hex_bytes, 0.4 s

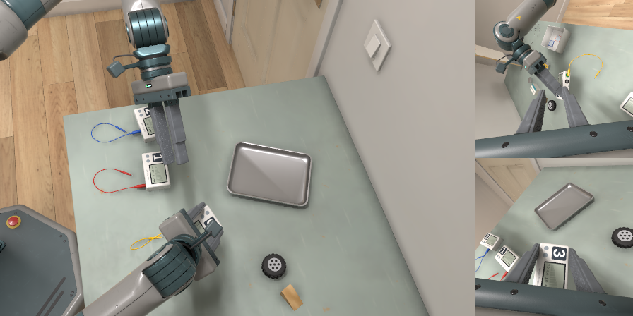R 27 1038 456, 26 70 67, 59 43 -68, 59. L -48 905 533, 24 63 -74, -64 68 36, 34. Camera 1154, 7 86 51, 100 -9 0

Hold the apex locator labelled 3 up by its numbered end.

97D83372A8EF7FFB549CE859761A0376F777A11BC4
